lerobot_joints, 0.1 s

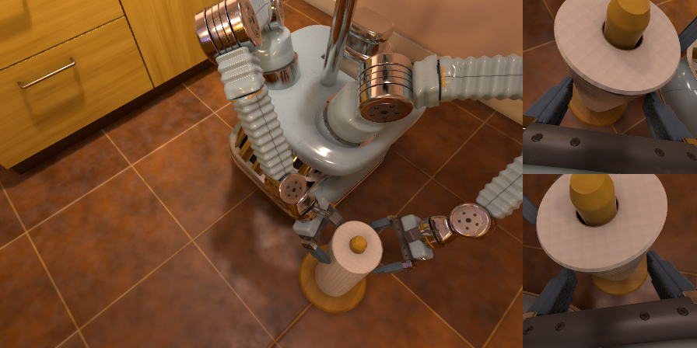R joints -42 72 10 96 53 15 67, 298 327 267, -22 59 -77, 94 33 -1, 94. L joints -47 -49 -115 133 -24 26 82, 236 411 265, 52 -44 -73, -61 -79 4, 94. Torso joints 96. Camera 601 405 1018, -35 -39 -85, -74 67 0
{"right_j1.pos": -42.2, "right_j2.pos": 72.0, "right_j3.pos": 9.7, "right_j4.pos": 95.6, "right_j5.pos": 52.6, "right_j6.pos": 15.2, "right_j7.pos": 66.9, "right_grip.pos": 100, "left_j1.pos": -46.8, "left_j2.pos": -49.2, "left_j3.pos": -115.1, "left_j4.pos": 133.5, "left_j5.pos": -24.1, "left_j6.pos": 25.6, "left_j7.pos": 81.7, "left_grip.pos": 100, "t1.pos": 96.3}

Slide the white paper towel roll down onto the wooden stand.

{"right_j1.pos": -40.9, "right_j2.pos": 74.2, "right_j3.pos": 11.0, "right_j4.pos": 94.7, "right_j5.pos": 52.5, "right_j6.pos": 14.1, "right_j7.pos": 65.2, "right_grip.pos": 100, "left_j1.pos": -48.9, "left_j2.pos": -50.8, "left_j3.pos": -117.8, "left_j4.pos": 132.8, "left_j5.pos": -25.4, "left_j6.pos": 24.3, "left_j7.pos": 81.4, "left_grip.pos": 100, "t1.pos": 96.4}
